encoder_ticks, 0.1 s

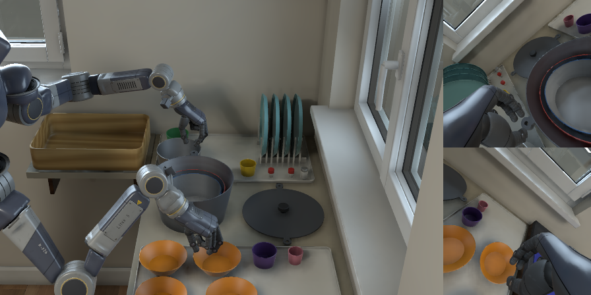R joints 21 46 -32 96 11 -99 24, 573 -196 194, 1 -1 -100, 99 -13 1, 18, tips 15 31 125, 24 63 126, 7 63 126, -10 41 66, -21 39 60. L joints 61 77 -75 81 70 -72 9, 570 347 187, -11 1 -99, -99 13 11, 17, tips 15 -31 124, 24 -63 125, 6 -63 125, -10 -40 66, -21 -39 60. Torso joints 586. Base. Camera 504 -1396 1206, 8 85 -51, 100 -9 1
2285,2572,1680,3135,2176,925,2317,18,15,31,125,24,63,126,7,63,126,-10,41,66,-21,39,60,2741,2928,1200,2965,2846,1227,2152,17,15,-31,124,24,-63,125,6,-63,125,-10,-40,66,-21,-39,60,586,0,0,2048

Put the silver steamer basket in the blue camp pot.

2314,2573,1691,3129,2255,950,2213,18,15,31,125,23,63,126,7,63,126,-10,41,66,-21,39,59,2732,2926,1203,2845,2873,1250,2049,17,15,-31,124,24,-63,125,6,-63,125,-10,-40,66,-21,-39,59,585,0,0,2048
